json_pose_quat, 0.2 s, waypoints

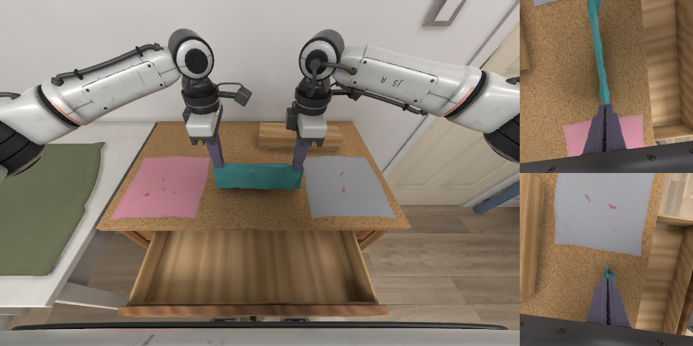R 485 -102 933, -1 0 -100, -100 1 1, 2. L 491 112 934, 0 0 -100, -100 0 0, 2. Base. Head 0 50. Camera 147 0 1299, 64 0 -77, 0 -100 0
{"right": {"position": [0.485, -0.102, 0.933], "rotation": [0.003, 0.702, -0.712, -0.002], "gripper": 0.002}, "left": {"position": [0.491, 0.112, 0.934], "rotation": [0.001, 0.706, -0.709, 0.001], "gripper": 0.002}, "base": [0.000, 0.000, 0.000], "head": [-0.001, 0.874]}

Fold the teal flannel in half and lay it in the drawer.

{"right": {"rotation": [0.004, 0.702, -0.712, -0.001], "gripper": 0.001}, "left": {"position": [0.491, 0.112, 0.933], "rotation": [0.000, 0.706, -0.709, 0.000], "gripper": 0.000}, "head": [0.002, 0.873]}
